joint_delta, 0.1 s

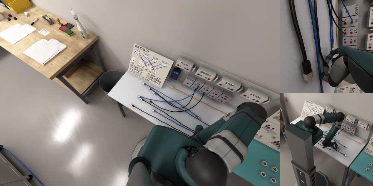R joints 24 93 120 -85 -53, 359 -153 854, 17 -60 -78, 96 27 0, 1, tips 17 35 106, 22 58 107, 6 44 63. Torso joints 915. Base. Camera -6 204 1846, 38 22 -90, 50 -86 0

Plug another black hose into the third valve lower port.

R496460535506497499t502511494i499490495m500500499 B500500500
